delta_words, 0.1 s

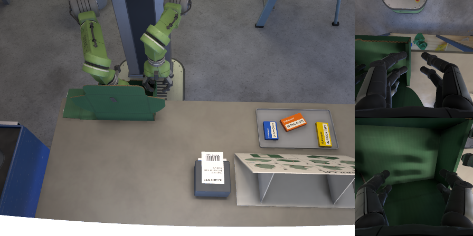R -194 1012 576, 25 97 -2, 97 -25 -1, 105, tips 19 -59 148, 18 62 147, -18 62 147, -18 -62 147. L -78 983 641, -2 100 -4, 100 2 -2, 30, tips 18 23 146, 18 -23 146, -18 -22 146, -18 23 146. Base. Camera 1898, 0 89 45, 100 0 0

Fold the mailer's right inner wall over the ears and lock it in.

R left 25 up 33 away 11 tipaway 0 close 15t500500499i500497500m500497500r500502500 L left 4 near 3 open 7t500504500i500495500m500495500r500504500 B500500500
